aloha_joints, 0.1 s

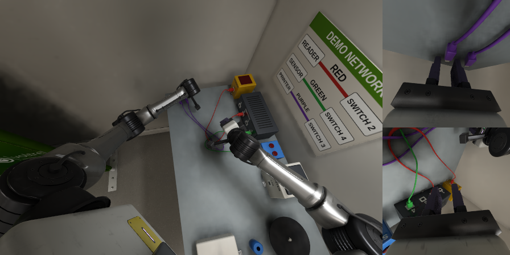R joints 68 19 -94 103 -153 48 -63, 517 97 152, 51 59 -63, 1 73 69, 25. L joints 31 29 -27 77 8 -92 83, 587 416 26, 19 47 -86, -93 37 0, 25. Torso joints 382. Base. Head 40 65. Camera 207 39 709, 32 27 -91, 64 -77 0
[0.544, 0.514, -0.473, 1.343, 0.132, -1.603, 1.442, 0.26, 1.188, 0.325, -1.633, 1.799, -2.665, 0.830, -1.106, 0.26, 0.382, 0.000, 0.000, 0.000, 0.698, 1.133]

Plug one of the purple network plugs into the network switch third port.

[0.543, 0.512, -0.474, 1.331, 0.130, -1.591, 1.442, 0.00, 1.188, 0.325, -1.633, 1.799, -2.665, 0.830, -1.106, 0.26, 0.382, 0.000, 0.000, 0.000, 0.697, 1.133]
